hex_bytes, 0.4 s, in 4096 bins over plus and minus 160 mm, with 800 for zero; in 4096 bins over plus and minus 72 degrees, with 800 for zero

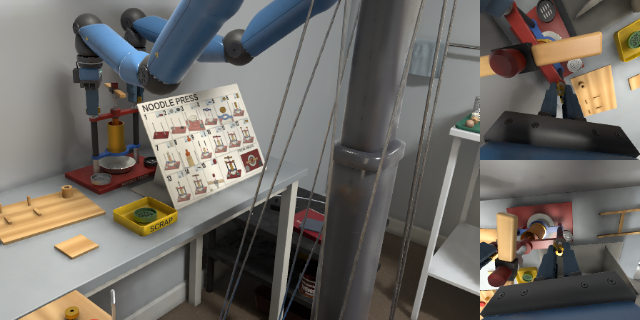R -296 361 1386, 0 100 1, 54 0 84, 16. L -392 373 1270, -1 100 0, 18 0 -98, 16. Base. Camera 595, 2 37 93, 100 -6 0

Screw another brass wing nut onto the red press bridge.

7FF7FC866800800800FEF800800800800800800FFF800800800
